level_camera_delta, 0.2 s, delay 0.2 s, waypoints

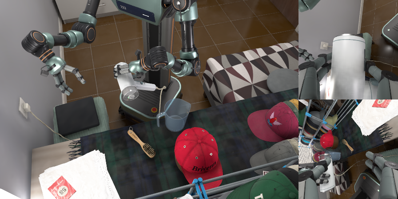R -337 804 633, 59 68 -43, -76 65 -2, 86, tips 0 -52 146, 12 51 147, -12 51 147. L -142 855 728, -70 69 18, 71 66 25, 60, tips 0 39 145, 12 -40 146, -12 -36 146. Camera 1828, -2 82 57, 100 2 0

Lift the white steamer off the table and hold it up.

R504530514505487489501t500500500i500500500m500500500 L450510510486526516485t500457483i500537490m500534490
